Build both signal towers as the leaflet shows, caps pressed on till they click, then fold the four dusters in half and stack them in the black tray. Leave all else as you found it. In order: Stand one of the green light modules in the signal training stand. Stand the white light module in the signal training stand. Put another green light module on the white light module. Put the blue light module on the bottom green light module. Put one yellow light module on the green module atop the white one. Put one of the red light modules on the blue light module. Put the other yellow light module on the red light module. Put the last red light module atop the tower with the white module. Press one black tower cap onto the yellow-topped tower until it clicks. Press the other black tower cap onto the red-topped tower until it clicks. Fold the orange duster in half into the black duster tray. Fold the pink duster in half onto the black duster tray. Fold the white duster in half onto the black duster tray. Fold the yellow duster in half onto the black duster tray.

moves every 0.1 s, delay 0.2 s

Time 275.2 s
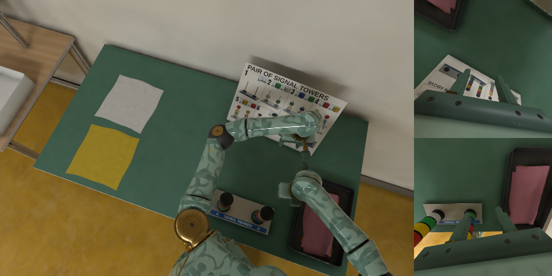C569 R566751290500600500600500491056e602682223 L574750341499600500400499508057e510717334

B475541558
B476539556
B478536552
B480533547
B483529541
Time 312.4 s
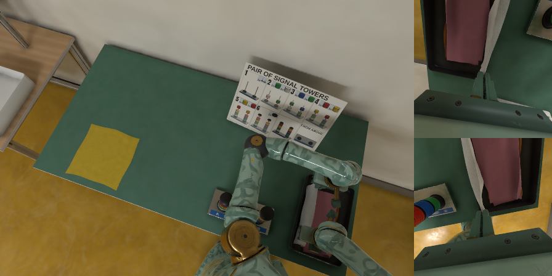C569 R587761252499600500595501468002e626679195 L607760299498600501405498532003e543721327

R509502496501500503500 L509503496501500502500
R510502496501500503500 L510502496501500503500
R510502495501501503500 L510501497501500503500
R510501495501501503500 L510501496502500503500
R509502496501500503500 L510501496502500503500
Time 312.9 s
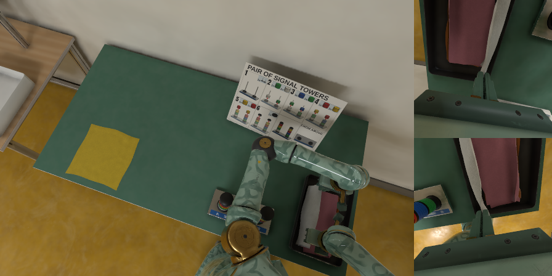C569 R592763250493600502595507468002e632683191 L612763298493600502406493532003e550722324

R510503496501500503500 L509502496501500503500
R510503496501500503500 L509503496501500502500
R509503496501500503500 L510503496501500503500
R509504496501500503500 L509504497501500503500
R509505496501500504500 L509505497502500503500
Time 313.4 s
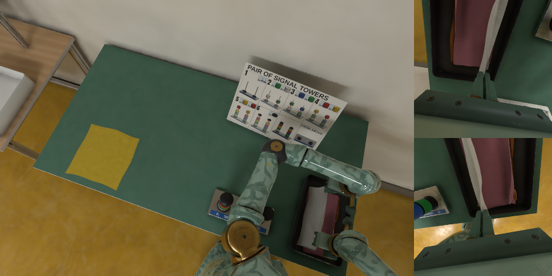C569 R598765248487599504594513468002e638686185 L617764296488599504406487532003e558721321

R508506497501500504500 L508505497502500503500
R508505497501500503500 L508505497501500503500
R504503498 L504503498
hold
hold
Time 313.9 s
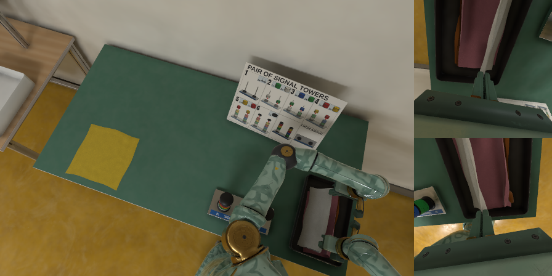C569 R603768246481598506593520468002e644691180 L623767294481598507407480531003e565721317

hold
hold
hold
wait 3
R501501499501500501500 L502501499500500501500
R503503498501500502500 L503503499501500502500
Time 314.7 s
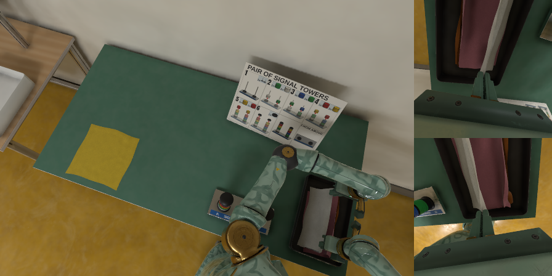C569 R603768246481598506593520468002e644692180 L623767294481598507407480531003e566721317

R505505497501500502500 L505505498501500502500
R506507497501500502500 L507507497501500502500
R507508497501500503500 L507509497501500503500
R508509497501500503500 L508509497501500503500e512508490
R508510497501500503500 L508510497501500503500
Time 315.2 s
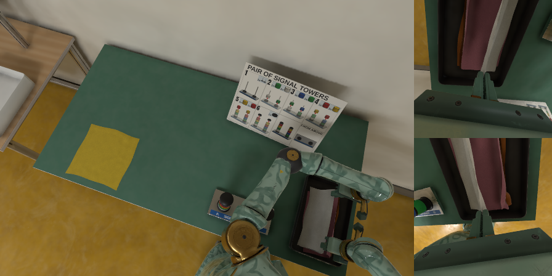C569 R606771246477597508592524469002e646695177 L626770293477597508408476531003e569721314

R508510496501500504500 L508510497502500503500
R508510496501500504500 L508509497502501503500
R507510497501500503500 L507510497501501503500
R507510497501500503500 L507511498501500503500
R507511497501500503500 L507511498502500503500
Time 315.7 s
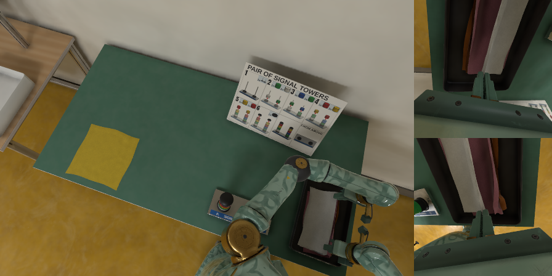C569 R611776244471595510590531469002e650702173 L630776291471595510410469531003e576725308

R506511497502500503500 L507510497502500503500
R506511497501500503500 L506510497501500503500
R505510497501500503500 L505510498501500502500
R504508498 L504509499
R503506498 L503506499
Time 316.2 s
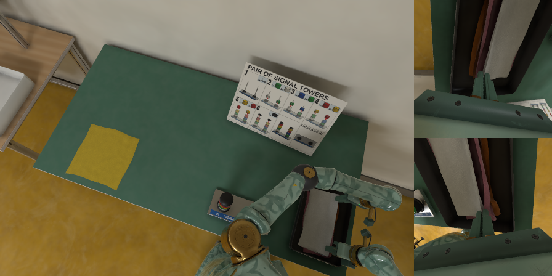C569 R614783243465593512588537470002e652709169 L634782290464593512412463530003e582728301

R501504499 L502503499
R500502499 L501502499
hold
hold
hold
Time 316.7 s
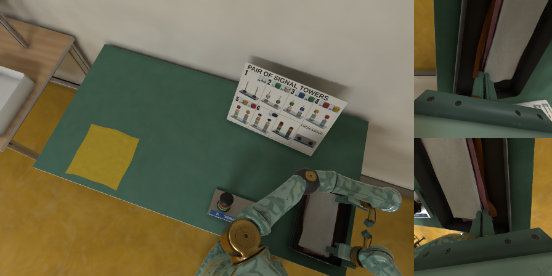C569 R616785242464592513588538470002e653712167 L635785290464593512412462530003e584730298

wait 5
R500498500499500500509 L500497500500500500509
R500496500499500500522 L500496500500500500522
R500496499 L500496499
R501496499 L501496499
R502496499 L502495499
R502496499 L502495499
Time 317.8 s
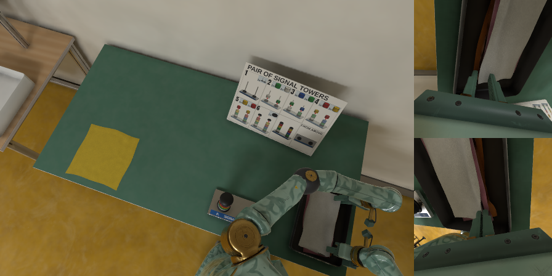C569 R616784242464593512588538470014e653712168 L636784290464593512412462530025e584729298

R503494498 L503494498
R505491498500500499500 L505491498
R507487497499500498500 L507487497500500498500
R507484497498500496500 L508484497499500496500
R506481497498500495500e497478502 L506480497498500495500
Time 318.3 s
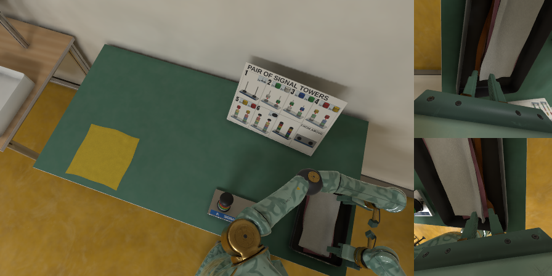C569 R618781241465593512588537470024e653710166 L638781289464593512412462530025e586727297

R504478499498500494500 L504477499498500494500
R501475504498500492500 L501475504497500492500
R497473509497500492511 L496474509497500491511
R493474514497500492500 L493475514497500492500
R491476517497500492500 L492477516497500493500
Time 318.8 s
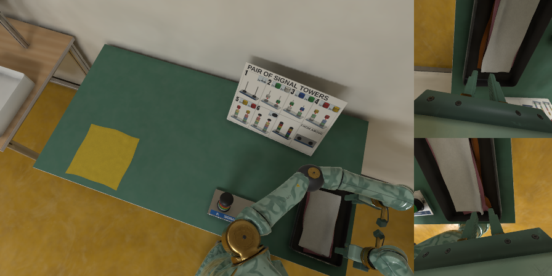C569 R621770241475596509591527469024e651698168 L641770289474596509409473531025e584721300

R491479519497500492500 L490479519497500493500
R490482521498499493500 L489482521498499493500
R488483522498499494500 L488483522498499494500
R489483522498500493500 L488484522498500494500e480502515
R490485520498500494500 L489485520498500494500
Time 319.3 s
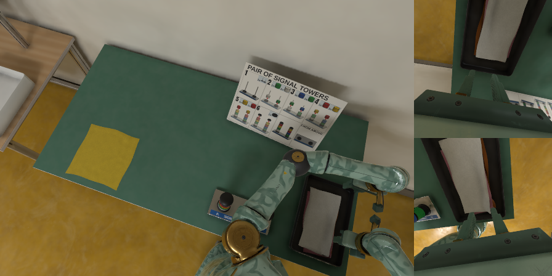C569 R617758251489599503594511468035e641686180 L636757298489599504406489532036e572717312

R491488517499500495500 L490488517498499495500
R494491512500500496500 L494491512499499497500
R496494507 L496494507
R498497503500500499500 L498497503500500499500
hold
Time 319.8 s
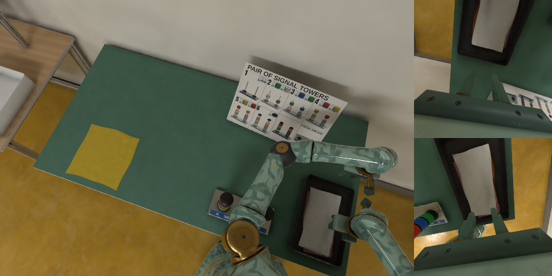C569 R612751261499600500595501468035e631681191 L631750309499600500405499531036e563718319

hold
R500499499
hold
hold
hold
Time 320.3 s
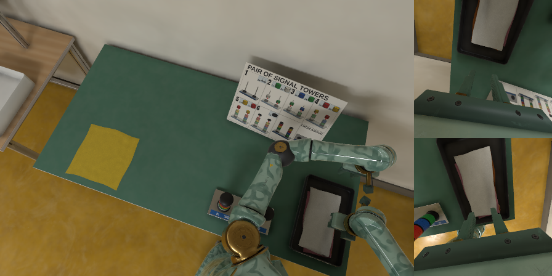C569 R611751262500600500595500468035e630681192 L630750309500600500405500531036e562718319

R500500499
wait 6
R500499500
hold
B499501501
B497505507
B494511516
B490517524
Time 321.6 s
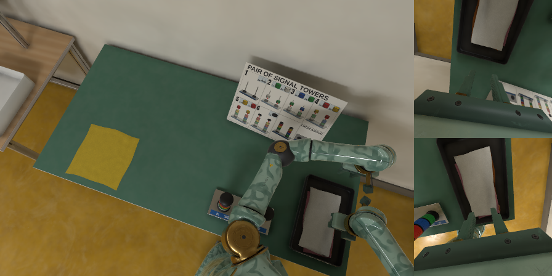C569 R611751262500600500595500469035e630681192 L630750310500600500405500531036e561718319

B486522532
B483527539
B480531546
B478535551
B476537554
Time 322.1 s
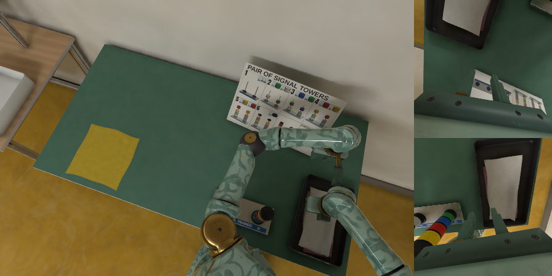C569 R589751278500600500598500480035e618681209 L602750328500600501402500519036e537718328

L499499500 B474539557
B474541560
B474540560
B474539558
B475538555
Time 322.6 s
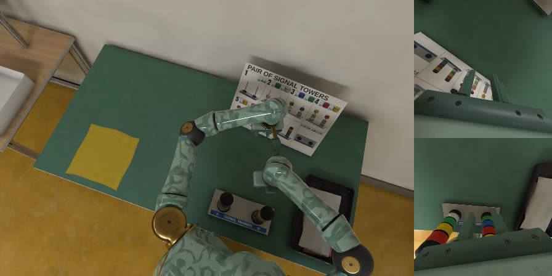C569 R545751300500600500600500502035e589681238 L547750352500600500400500497036e485718337

B477536551
B480532547
B483528541
B486523533
B489517525
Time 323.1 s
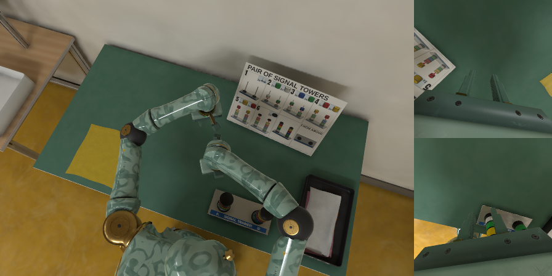C569 R502751311500600500598500522035e556681260 L493750362500600500403500478036e434718336

B493512517
B497506508
B499504502
B499507502
B499513504
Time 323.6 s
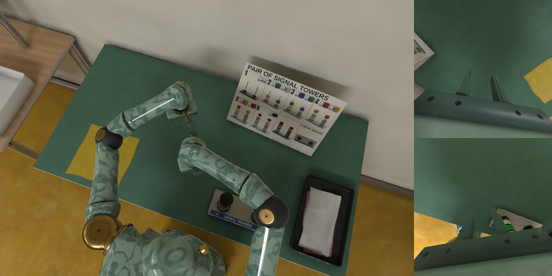C569 R486751313500600500596500528035e541681267 L474750364500600500404500471036e413718332

B498520506
B497526507
B496532508
B495537510
B495542512
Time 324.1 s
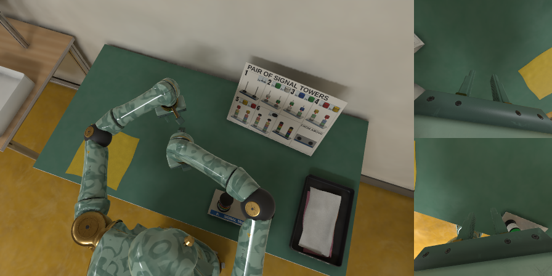C569 R475751318500600500595500530035e532681272 L462750368500600500405500469036e402718335

B495546513
B494549514
B493551515
B493553515
B494552515
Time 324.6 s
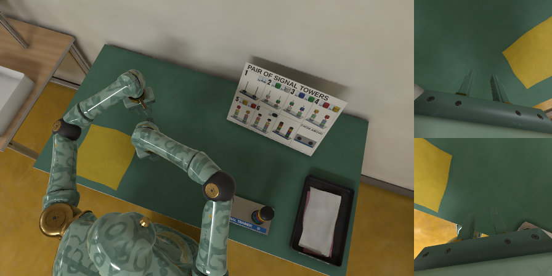C569 R445751327500600500594500535035e506681283 L430750376500600500407500464036e374718340

B494552515
B493551515
B494549514
B494546513
B495542512
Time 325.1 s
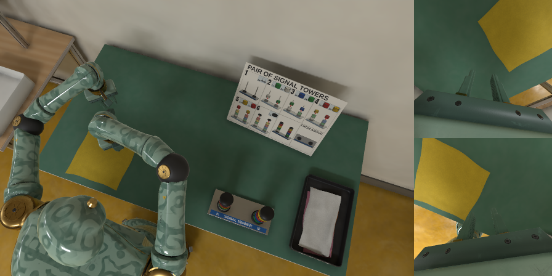C569 R411751336500600500591500540035e474681295 L393750384500600500409500459036e339718344

B496538511
B496534509
B496527507
B497521506
B498515505
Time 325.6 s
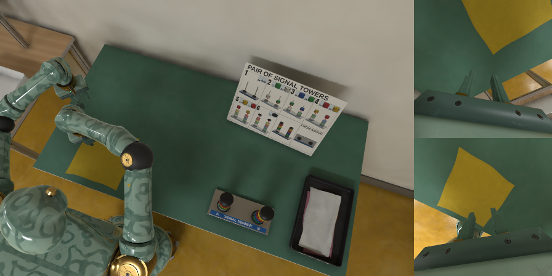C569 R385751341500600500590500544035e449681304 L365750388500600500411500455036e311718347

B499508503
hold
hold
hold
hold
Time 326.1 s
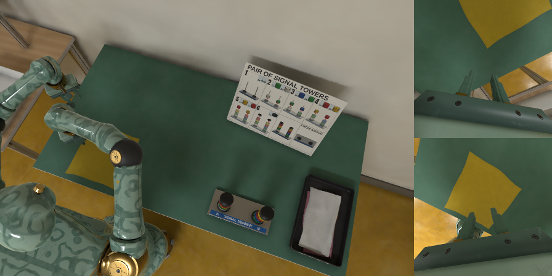C569 R379751342500600500589500545035e441681306 L358750389500600500411500454036e303718347

hold
hold
hold
hold
hold
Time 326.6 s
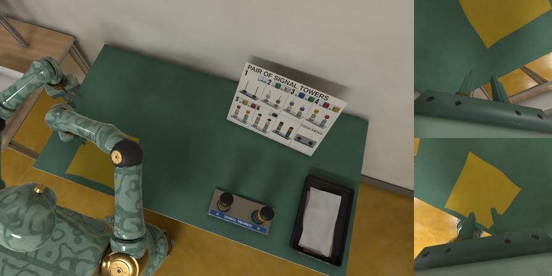C569 R379751342500600500589500545035e441681306 L358750389500600500411500454036e303718347

R503501498500498500500 L499501495500498500500
R506504495500495500500 L498504491500495500500
R509507493500492500500 L498506487500492500500
R512508492500490500500 L497508483500490500500
R514510491500488500500 L496510479500489500500
R515511491500487500500 L497511476499488500500
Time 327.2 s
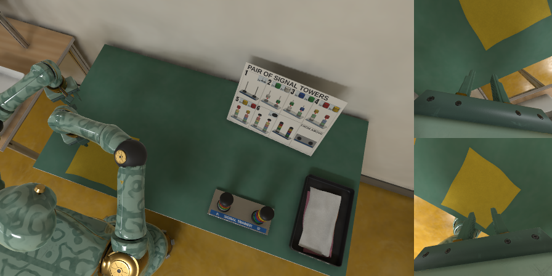C569 R381753340500600500586500551035e445682306 L358752386500600501415500448036e300718346

R515511491500487499500 L497510475499487500500
R515511491499487499500 L497511475499486500500
R514511491499487500500 L498511475499487499500
R514512492500486500500 L498511474499487500500
R513512493500487499500 L499511474500487500500
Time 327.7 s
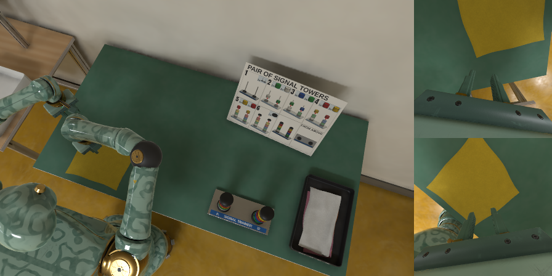C569 R390759336500600500571500571035e455686307 L356758373500600501430500429036e292719343

R513511493500487499500 L499511474500487500500
R512511493500487500500 L499511473499487500500
R511512494500488500500 L500511474499487500500
R510515494499488499500 L501515475499488500500
R509518495500489499500 L500517478499490500500
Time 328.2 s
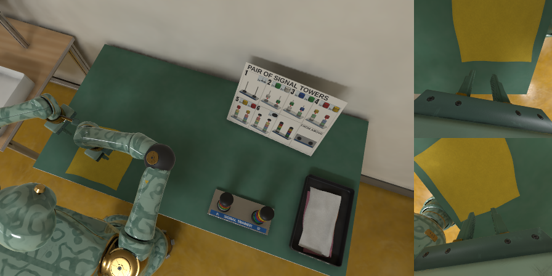C569 R397765332500600500550500587035e464692306 L355764359500600501450501413036e286720340

R507519497500492500500 L500518483500492500500
R506518498500494500500 L501518488500494500500
R504515498500496500500 L501516491499496500500
R502511499500498500500 L501510494500498500500
R501505499500499500500 L501505497
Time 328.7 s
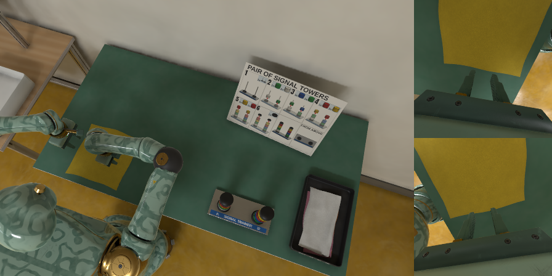C569 R402775330500600500533500594035e468700307 L356774349500600500467500406036e284724338

R500501499
hold
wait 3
R499500500
hold
hold
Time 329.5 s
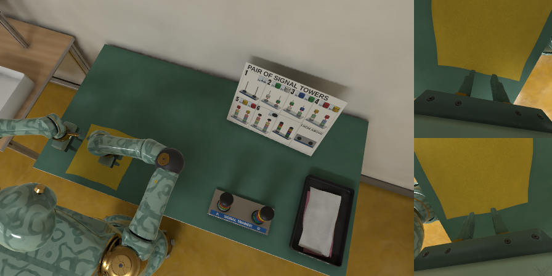C569 R402778330500600500531500595035e469703307 L356777347500600500468500405036e284726338

hold
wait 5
R500502499 L500503499500499500500
R500506499 L500506500
R501510500 L499509500
R501512501 L499512500e499511497
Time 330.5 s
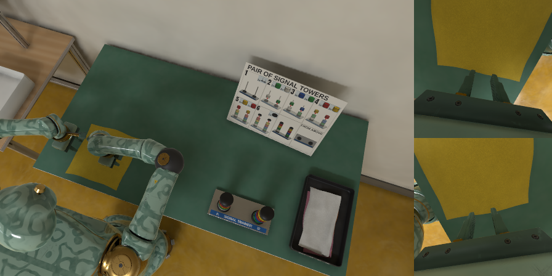C569 R402779330500600500531500595035e469703307 L356778347500600500469500405036e284726338

R501513500 L500513501
R501513500 L500513501
R501513500 L500512501499500500500
R500513500500500500500 L500512500
R500511500 L500511500
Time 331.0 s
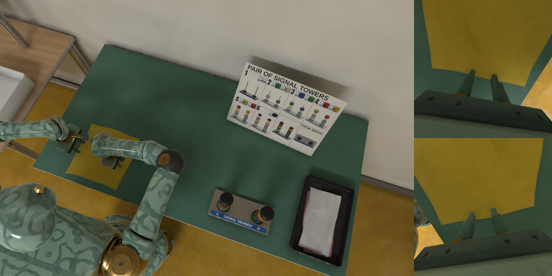C569 R402786330500600500531500595035e468708308 L356785348500600500469500405036e284731337

R500510499 L500511500
R500508500 L500508500
R500505500 L500505499
R500502499 L500502499
L500502499500500499497
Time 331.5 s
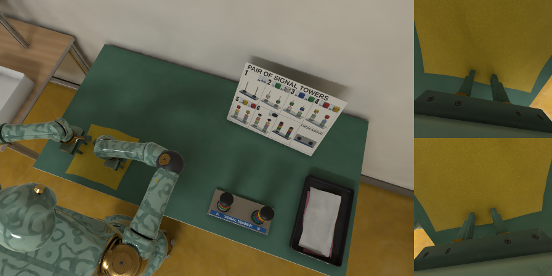C569 R402792330500600500531500595035e468712308 L356791348500600499469499405036e284734336

L500502499500500499496
L500502499500500500509
hold
hold
hold
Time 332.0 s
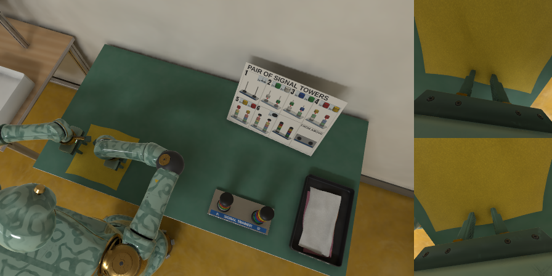C569 R402792330500600500531500595035e468712308 L356791348500600500469500405034e284734336

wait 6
R500502500500500500495 L500502499499500500496
hold
hold
hold
R501502500500500499496 L500502499499500500496
hold
R501502501501500500497 L500502499500500500497
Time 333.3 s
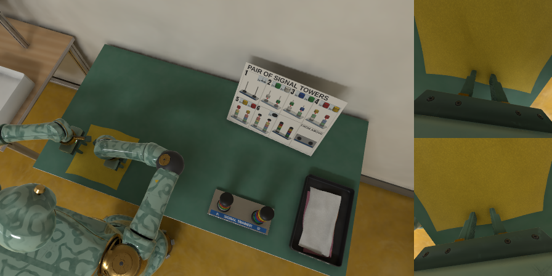C569 R402792330500600499531501595031e468713308 L356791348500600500469500405031e284734336

hold
hold
hold
R501502501500500499497 L500503499499500500497
hold
